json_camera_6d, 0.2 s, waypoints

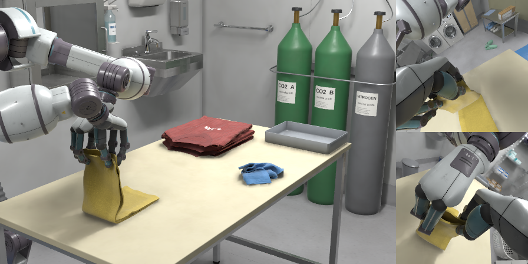R -253 80 1686, 3 94 34, 53 -30 79, 3, tips 21 36 153, 30 58 153, 6 60 154. L -334 72 1731, 3 94 34, 54 -30 79, 4, tips 22 -58 151, 30 -80 154, 6 -84 153. Base. Camera 764, 0 -96 -29
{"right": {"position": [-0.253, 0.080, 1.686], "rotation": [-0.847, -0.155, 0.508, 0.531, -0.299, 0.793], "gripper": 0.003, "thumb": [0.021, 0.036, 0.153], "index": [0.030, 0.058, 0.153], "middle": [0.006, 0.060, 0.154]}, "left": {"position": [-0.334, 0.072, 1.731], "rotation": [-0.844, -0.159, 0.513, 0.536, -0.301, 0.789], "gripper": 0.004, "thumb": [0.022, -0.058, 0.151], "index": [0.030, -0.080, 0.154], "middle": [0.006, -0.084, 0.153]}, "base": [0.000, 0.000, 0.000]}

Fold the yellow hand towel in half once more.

{"right": {"position": [-0.245, 0.086, 1.699], "rotation": [-0.847, -0.156, 0.508, 0.531, -0.239, 0.813], "gripper": 0.000, "thumb": [0.023, 0.054, 0.148], "index": [0.029, 0.050, 0.150], "middle": [0.007, 0.055, 0.152]}, "left": {"position": [-0.328, 0.078, 1.744], "rotation": [-0.844, -0.156, 0.514, 0.537, -0.234, 0.810], "gripper": 0.000, "thumb": [0.023, -0.068, 0.148], "index": [0.030, -0.070, 0.151], "middle": [0.006, -0.082, 0.153]}, "base": [0.000, 0.000, 0.000]}
